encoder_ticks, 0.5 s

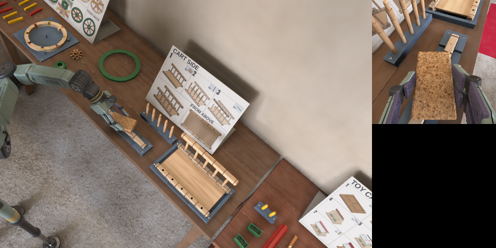R joints -48 79 71 127 90 69 -3, 641 -240 60, 19 -67 -72, -96 -27 0, 61. Torso joints 542. Base. Camera 128 -698 1213, 50 17 -85, 56 -81 17
1504,2942,2853,3492,3075,2828,2011,61,542,0,0,2048

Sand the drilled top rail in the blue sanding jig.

1320,2891,2823,3458,2948,2906,2234,52,541,0,0,2048
